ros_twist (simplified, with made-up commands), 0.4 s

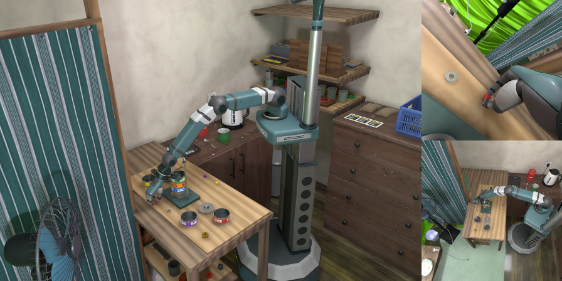R 747 217 27, 1 -16 -99, 87 49 -7, 3, tips 15 33 124, 16 58 125, 6 44 72. Base. Camera 659 1692 1116, -13 -88 -46, -98 17 -5

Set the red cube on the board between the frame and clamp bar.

twist: {linear: {x: 0.001, y: -0.003, z: 0.053}, angular: {x: 0.00, y: 0.00, z: 0.00}}
gripper: {position: 0.000}
thumb: {thumb_x: 0.000, thumb_y: 0.000, thumb_z: 0.000}
index: {index_x: 0.000, index_y: 0.000, index_z: 0.000}
middle: {middle_x: 0.000, middle_y: 0.001, middle_z: -0.009}
cmd_vel: {linear: {x: 0.000, y: 0.000}, angular: {z: 0.000}}
